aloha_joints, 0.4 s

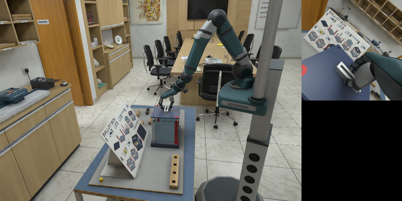R joints -34 25 135 -21 7, 432 277 231, 2 10 -100, 87 48 6, 21, tips 15 27 124, 21 65 124, 3 62 125. Torso joints 817. Base. Camera -136 1274 807, 52 -75 -41, -83 -55 -4
[-0.598, 0.441, 2.352, -0.361, 0.117, 0.22, 0.015, 0.027, 0.124, 0.021, 0.065, 0.124, 0.003, 0.062, 0.125, 0.817, 0.000, 0.000, 0.000]

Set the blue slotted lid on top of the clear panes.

[-0.601, 0.448, 2.350, -0.370, 0.131, 0.07, 0.013, 0.039, 0.121, 0.021, 0.063, 0.124, 0.004, 0.054, 0.121, 0.817, 0.000, 0.000, 0.000]
